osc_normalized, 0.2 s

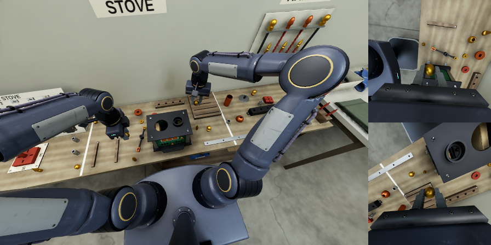R 456 -164 263, 0 0 -100, 37 93 0, 25. L 337 196 257, 0 1 -100, 100 4 0, 25. Base. Camera 40 -14 757, 52 -11 -85, -20 -98 0

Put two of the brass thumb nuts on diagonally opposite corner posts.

[0.017, 0.222, 0.032, -0.005, 0.002, 0.355, 0.69, 0.007, -0.306, 0.048, 0.004, 0.001, 0.228, 0.70, 0.000, 0.000, 0.000]
